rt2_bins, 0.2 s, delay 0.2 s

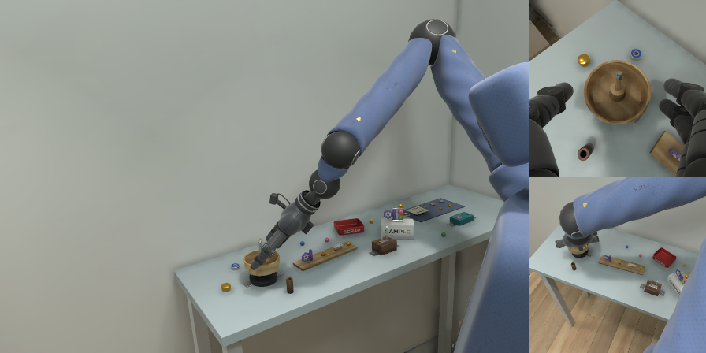R 691 12 942, 60 24 -76, 37 -93 -1, 118, tips 0 -71 177, 15 70 178, -15 69 178. Camera -81 794 1505, 66 -68 -30, -73 -67 -8

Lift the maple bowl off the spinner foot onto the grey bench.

0 129 128 125 128 128 128 58 128 128 128 128 128 128 128 128 128
